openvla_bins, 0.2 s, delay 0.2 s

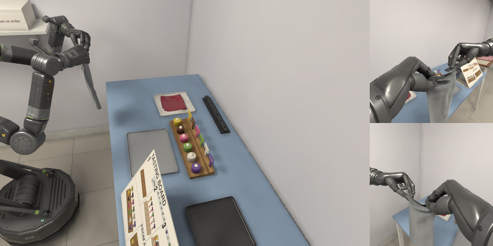R -460 -290 1060, -13 1 99, 74 -66 10, 0, tips 15 41 125, 23 49 125, 7 49 127, -10 43 56, -22 42 51. L -488 -345 1139, 28 96 -6, -91 28 31, 0, tips 14 -38 126, 25 -51 126, 6 -50 127, -10 -43 56, -22 -42 51. Base. Camera 1770, 7 -75 -66

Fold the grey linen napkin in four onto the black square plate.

123 128 126 129 127 128 0 128 128 128 128 128 128 128 128 128 128 128 128 128 128 128 124 129 127 127 129 127 0 128 128 128 128 128 128 128 128 128 128 128 128 128 128 128 128 128 128
